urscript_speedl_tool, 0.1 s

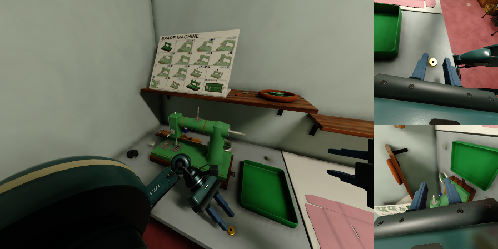R 335 203 205, 16 50 85, -8 86 -50, 37. L 118 420 200, 65 55 -52, -63 1 -78, 33. Base. Head 44 27. Camera 1268, 0 46 89, 100 0 0

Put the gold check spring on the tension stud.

speedl(in_tool([0.000, 0.000, 0.000, 0.00, 0.00, 0.00]), a=5) # right
rq_move(170) # right
speedl(in_tool([-0.008, 0.005, 0.004, 0.00, 0.00, 0.00]), a=5) # left
rq_move(178) # left
set_base([0.000, 0.000, 0.00])
set_head([0.00, 0.00])
